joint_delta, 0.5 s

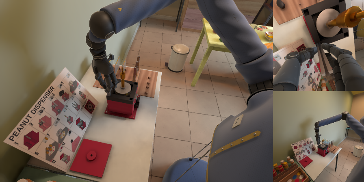R joints 128 12 -121 92 -68 42 -6, 768 20 204, -10 1 -99, -99 13 10, 3, tips 0 -12 176, 15 17 178, -15 8 177. Torso joints 497. Base. Camera 402 451 788, 28 -61 -74, -89 -46 5

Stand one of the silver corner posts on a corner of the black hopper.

R491501500504504490504497t500508496i500488495m500499500 B500500500
